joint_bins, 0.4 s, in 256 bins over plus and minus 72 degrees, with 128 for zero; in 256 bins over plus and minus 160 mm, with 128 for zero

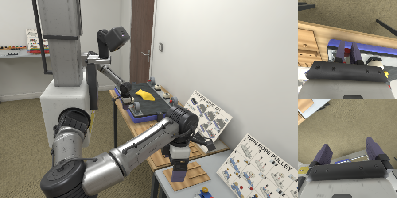R joints 151 73 -130 107 111 -104 31, 407 -448 438, 0 0 -100, 0 -100 0, 94. L joints 39 100 -71 128 76 -60 49, 275 482 112, 0 0 -100, -28 96 0, 17. Torso joints 346. Base. Camera 233 -927 932, 14 88 -46, 99 -12 7

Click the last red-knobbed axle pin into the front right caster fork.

128 128 128 128 128 128 128 255 128 127 129 127 129 127 127 0 128 128 128 128
